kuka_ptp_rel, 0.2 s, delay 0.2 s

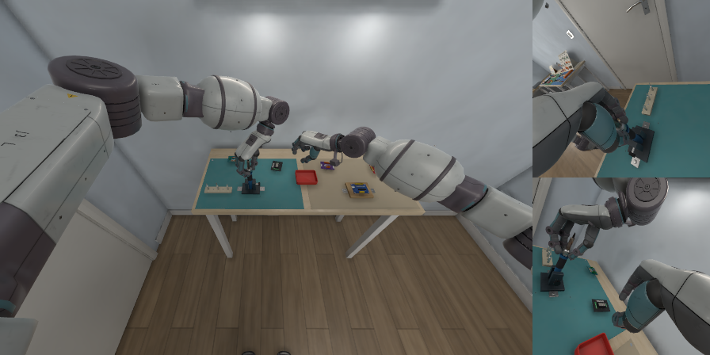R joints 72 53 -60 102 70 -32 -4, 774 -146 927, 27 27 -93, 65 66 38, 16, tips 21 32 153, 23 83 154, 9 54 93. L joints 114 16 -112 76 106 -106 -166, 703 70 915, -1 0 -100, 71 -70 -1, 15, tips 22 -40 153, 34 -75 155, 9 -75 154. Torso joints 483. Base. Head 0 49. Camera 192 0 1444, 66 0 -75, 0 -100 0

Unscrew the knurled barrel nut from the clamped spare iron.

R: PTP_REL {A1 0.03, A2 0.10, A3 0.06, A4 0.17, A5 -0.07, A6 -0.03, A7 0.12}
R: GRIP(16.1)
L: PTP_REL {A1 -1.51, A2 2.18, A3 2.45, A4 -3.07, A5 8.26, A6 3.36, A7 16.94}
L: GRIP(0.6)
